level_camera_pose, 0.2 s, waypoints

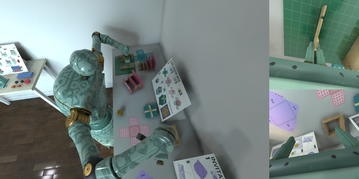R 66 648 94, 0 100 0, 5 0 100, 110. L -133 912 934, 0 100 1, -11 -1 99, 3. Base. Camera 1727, -6 82 56, 100 7 0
R516662274500600500505500600110 L467728483500600501489499599003 B500500500

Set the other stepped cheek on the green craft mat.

R517662274 L467728483500600500489499599022
